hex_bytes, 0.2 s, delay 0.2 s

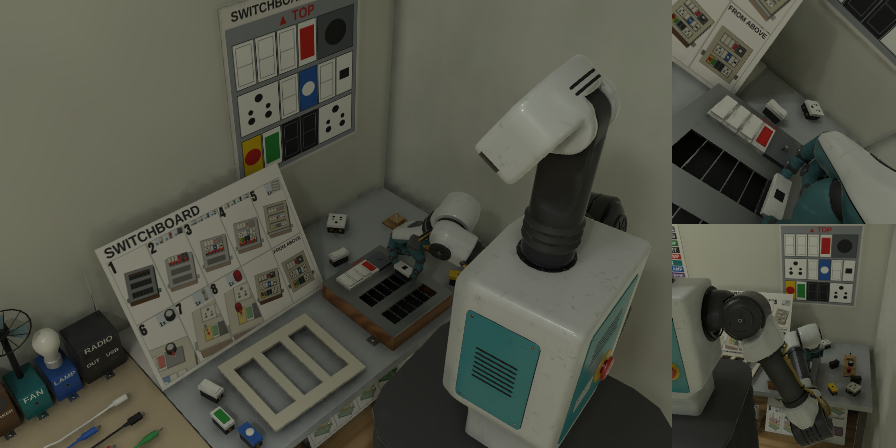R 153 981 1074, -1 100 -1, -68 0 74, 25, tips 15 19 124, 16 73 125, 6 45 63, -10 43 56, -22 42 51. Base. Camera 1051, 0 63 78, 100 0 0

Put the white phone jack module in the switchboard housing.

7FC8077EF800800800E337E16F08427DF90C84E800800800800800800800800800800800800
